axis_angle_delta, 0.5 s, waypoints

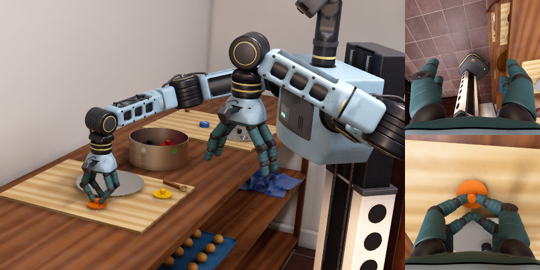R 599 -179 813, 0 0 -100, 80 -60 0, 10, tips 19 -14 129, 19 12 129, -19 6 126, -19 -5 127. L 402 349 1107, -1 0 -100, 63 -78 0, 112, tips 19 66 131, 19 -66 131, -19 -66 131, -19 66 131. Base. Camera 854 1457 1536, -30 -90 -30, -95 30 6

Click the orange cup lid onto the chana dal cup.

right position: -1.3 -1.5 2.6; rotation: -0.02 0.01 1.00 5.2; gripper: 0.0; thumb: 0.0 2.1 -0.9; index: 0.0 -3.0 -1.8; middle: 0.0 -2.2 -1.3; ring: 0.0 2.3 -1.3
left position: 0.0 0.0 0.0; rotation: 0.92 -0.39 0.01 0.1
base: 0.0 0.0 0.0
